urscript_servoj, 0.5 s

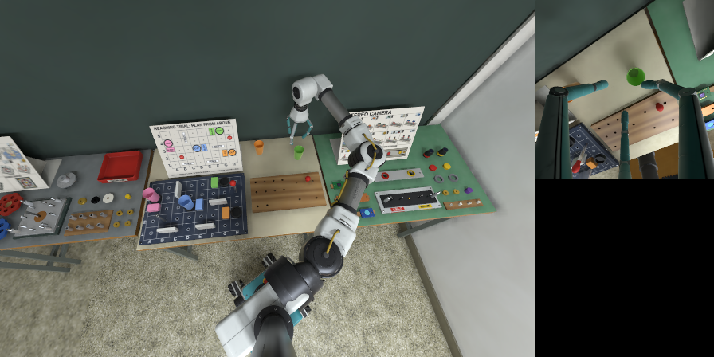R joints 94 72 -81 67 -94 100 -5, 534 -565 185, 0 1 -100, -100 0 0, 72, tips 0 -43 200, 36 22 199, -37 21 199. Torso joints 344. Base. Head -36 62. Camera 64 -49 1030, 38 -27 -89, -59 -81 0
servoj([1.6472, 1.2631, -1.4210, 1.1690, -1.6328, 1.7407, -0.0944])
rq_move(150)
set_thumb([0.000, -0.043, 0.200])
set_index([0.036, 0.022, 0.199])
set_middle([-0.037, 0.021, 0.199])
set_torso([0.344])
set_base([0.000, 0.000, 0.0000])
set_head([-0.6306, 1.0836])

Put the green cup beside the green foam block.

servoj([1.5133, 1.3380, -1.4468, 1.1971, -1.6063, 1.5845, -0.1391])
set_thumb([0.000, -0.042, 0.199])
set_index([0.037, 0.022, 0.199])
set_middle([-0.037, 0.022, 0.199])
set_base([0.000, 0.000, -0.0002])
set_head([-0.6280, 1.0837])
